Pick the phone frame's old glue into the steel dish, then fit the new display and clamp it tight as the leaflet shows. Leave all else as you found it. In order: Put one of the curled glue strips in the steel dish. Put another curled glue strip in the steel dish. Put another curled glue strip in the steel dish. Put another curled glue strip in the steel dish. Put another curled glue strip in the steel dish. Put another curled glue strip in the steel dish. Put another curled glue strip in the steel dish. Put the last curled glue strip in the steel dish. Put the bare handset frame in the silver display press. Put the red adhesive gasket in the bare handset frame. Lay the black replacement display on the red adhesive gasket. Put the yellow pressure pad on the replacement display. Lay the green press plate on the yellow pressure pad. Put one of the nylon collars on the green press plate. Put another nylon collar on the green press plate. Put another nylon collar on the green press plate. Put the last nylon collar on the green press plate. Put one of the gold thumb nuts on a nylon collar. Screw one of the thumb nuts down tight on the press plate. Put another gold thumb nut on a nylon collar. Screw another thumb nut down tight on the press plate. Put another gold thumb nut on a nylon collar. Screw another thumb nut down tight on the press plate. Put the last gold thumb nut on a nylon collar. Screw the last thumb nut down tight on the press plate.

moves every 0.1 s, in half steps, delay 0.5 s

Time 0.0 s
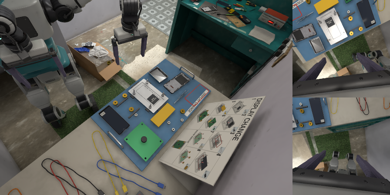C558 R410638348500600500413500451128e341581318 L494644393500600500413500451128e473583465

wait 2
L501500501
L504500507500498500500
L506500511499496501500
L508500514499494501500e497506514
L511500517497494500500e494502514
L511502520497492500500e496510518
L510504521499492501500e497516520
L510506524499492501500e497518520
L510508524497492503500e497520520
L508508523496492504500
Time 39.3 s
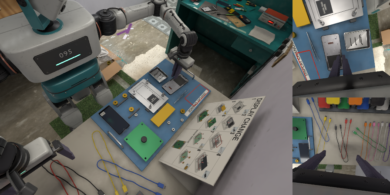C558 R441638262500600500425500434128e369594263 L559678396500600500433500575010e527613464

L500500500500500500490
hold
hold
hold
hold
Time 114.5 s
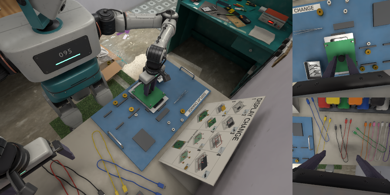C558 R441639262500600500425500434128e369593263 L520673363500600500433500426037e539615435

L475498449501500501500
L464508423
L456518406500498500500e504500395
L454536405
L460548416
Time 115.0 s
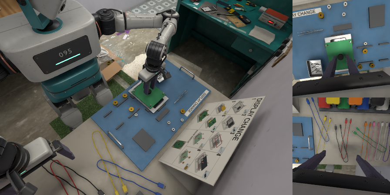C558 R441638262500600500425500434128e369593263 L520667361501600500432501427037e540613433

L471546439
L482532462
L492516483
hold
hold
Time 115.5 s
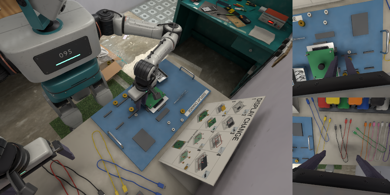C558 R441639261500600500425500434128e369594263 L509673339500600501433501426028e541614408

hold
L500508500
L500514500499498501500
L500514500
L500512500
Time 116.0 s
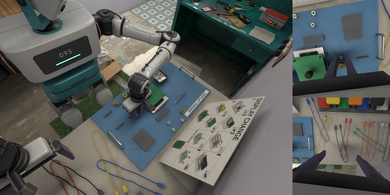C558 R441638262500600500425500434128e369593263 L505679332500600501433501426028e539618398

L500510500
L500506500
hold
hold
L500500500500500500481
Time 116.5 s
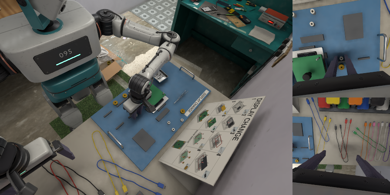C558 R441638262500600500425500434128e369593263 L505681332500600500434500425028e539619399

hold
hold
hold
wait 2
L500500500500500500494
hold
